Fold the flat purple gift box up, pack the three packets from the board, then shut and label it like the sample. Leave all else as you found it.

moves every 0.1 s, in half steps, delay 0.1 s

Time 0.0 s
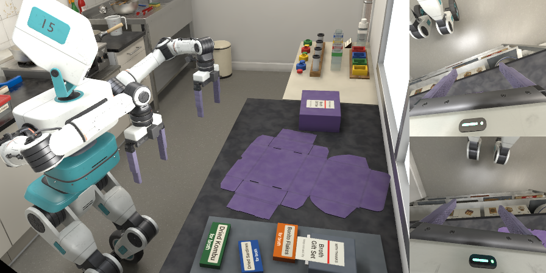C530 R443675501500600500551500586128e385624456 L492675604500600500551500586128e449626664

hold
B500500503
B500500511
B500500523
R501500502 L500500503 B500500535
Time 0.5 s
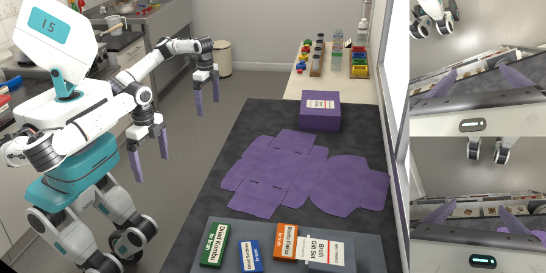C530 R445675504500600500548500588128e389624457 L490675609500600500548500588128e446626667

B500500545
B500500554
B500500562
R500500503 L498500501 B500500569
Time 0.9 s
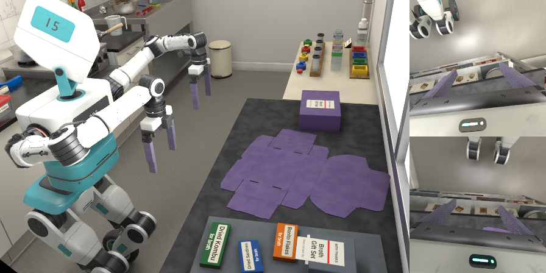C530 R454675519500600500533500594128e406624464 L482675630500600500533500594128e428626680

B500500573
B500500576
L500500500 B500500578
B500500578
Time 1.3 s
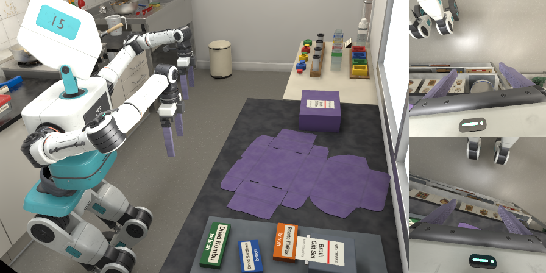C530 R462675543500600500511500599128e428624478 L464675658500600500511500599128e400627694

B500500575
B500500571
L500500500 B500500565
B500500558
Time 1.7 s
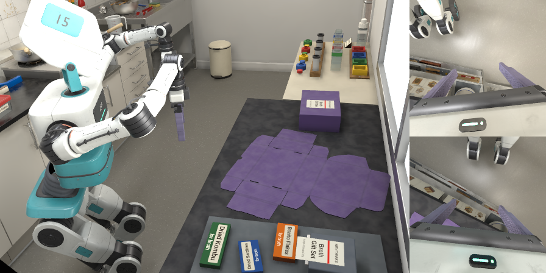C530 R465675567500600500489500599128e446624496 L441675679500600500489500599128e372627701

B500500549
R502500499 B500500539
L502500499 B500500529
B500500518
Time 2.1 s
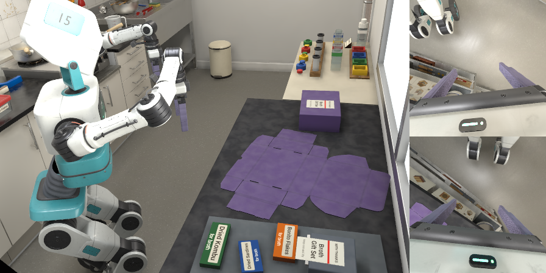C530 R464675580500600500478500597128e452624506 L428676688500600500478500598128e357627702

R500500497 L502500499 B501500507
L503500498 B508500501
B520500500
B533500500
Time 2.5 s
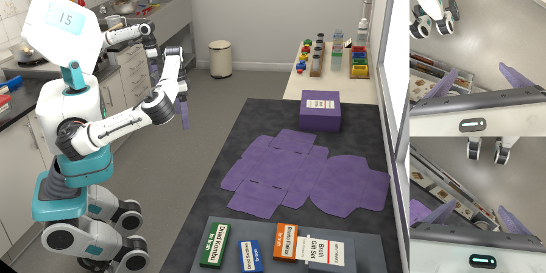C530 R467675583500600500476500597128e458624510 L429675690500600500476500597128e357626703

B544500501
B553500502
B560500502
B563500502
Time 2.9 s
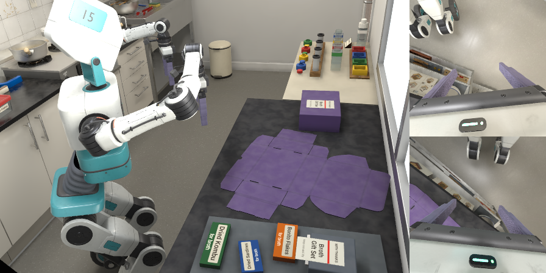C530 R489675589500600500475500597128e480624516 L450675696500600500475500597128e378626708

B562500502
B559500502
B553500502
B544500501
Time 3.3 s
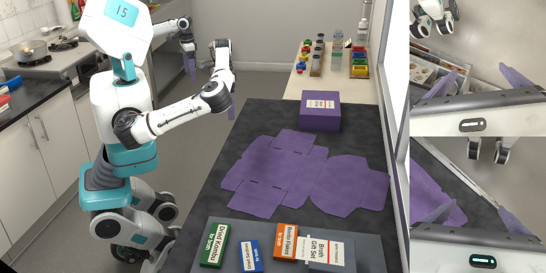C530 R514675596500600500475500597128e505624523 L474676703500600500475500597128e402626715

B533500501
L497498500 B521500501
B509500500
B502500492
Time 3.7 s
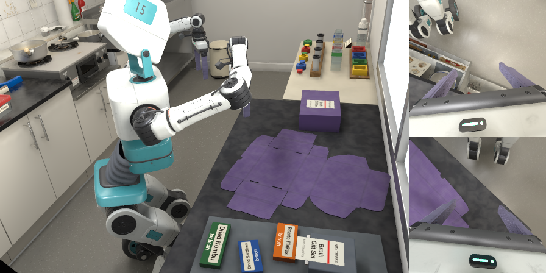C530 R524675599500600500474500597128e515624526 L484676706500600500474500597128e412626717

B501500480
B504500466
B506500453
R500500497 L503500498 B508500443
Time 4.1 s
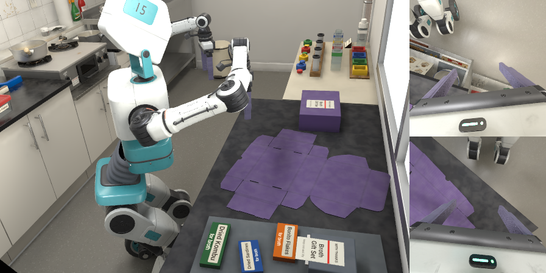C530 R526675589500600500484500599128e511624517 L497676699500600500484500599128e426626717

B510500435
B511499429
R502500499 B510499426
B510499427
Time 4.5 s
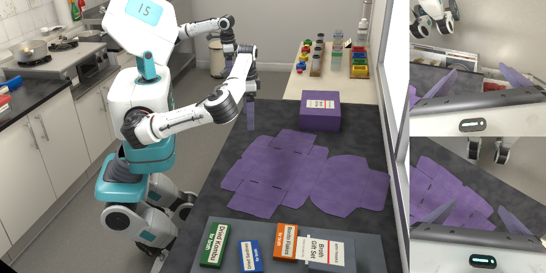C530 R529675565500600500505500600128e499624498 L524676680500600500505500600128e459626712

B509500431
B508500437
B507500446
B506499457
